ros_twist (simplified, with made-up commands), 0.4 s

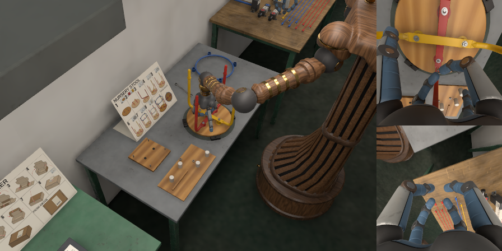R 540 -486 388, 0 0 -100, 43 -90 0, 40, tips 0 -30 179, 30 0 179, 0 30 179, -29 0 178. L 612 410 105, -1 0 -100, -64 -77 1, 6, tips 0 13 163, 125 0 173, 0 -13 162, -122 0 174. Base. Camera -42 1617 1579, 35 -55 -75, -84 -54 1

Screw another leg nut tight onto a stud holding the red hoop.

right_twist: {linear: {x: 0.000, y: 0.000, z: 0.000}, angular: {x: 0.00, y: 0.00, z: 0.00}}
right_gripper: {position: 0.040}
right_thumb: {thumb_x: 0.000, thumb_y: 0.000, thumb_z: 0.000}
right_index: {index_x: 0.000, index_y: 0.000, index_z: 0.000}
right_middle: {middle_x: 0.000, middle_y: 0.000, middle_z: 0.000}
right_ring: {ring_x: 0.000, ring_y: 0.000, ring_z: 0.000}
left_twist: {linear: {x: 0.005, y: 0.007, z: -0.072}, angular: {x: -0.02, y: 0.00, z: 0.08}}
left_gripper: {position: 0.000}
left_thumb: {thumb_x: 0.000, thumb_y: 0.000, thumb_z: 0.000}
left_index: {index_x: 0.000, index_y: 0.000, index_z: 0.000}
left_middle: {middle_x: 0.000, middle_y: 0.000, middle_z: 0.000}
left_ring: {ring_x: 0.000, ring_y: 0.000, ring_z: 0.000}
cmd_vel: {linear: {x: 0.000, y: 0.000}, angular: {z: 0.000}}
